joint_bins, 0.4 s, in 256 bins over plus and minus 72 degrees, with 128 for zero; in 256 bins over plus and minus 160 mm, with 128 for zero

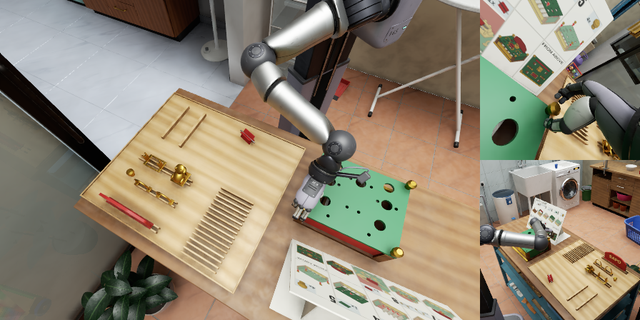R joints 138 108 32 111 37 79 -96, 377 -492 117, 0 0 -100, 36 -93 0, 40, tips 11 13 104, 20 66 105, 5 65 105, -9 34 53. Torso joints 826. Base. Camera 466 -729 748, -43 23 -88, 51 86 -3

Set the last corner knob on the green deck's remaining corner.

128 128 131 129 129 130 126 126 128 128 128 128 128 128 128 128 128 128 128 129 128 128 128 128
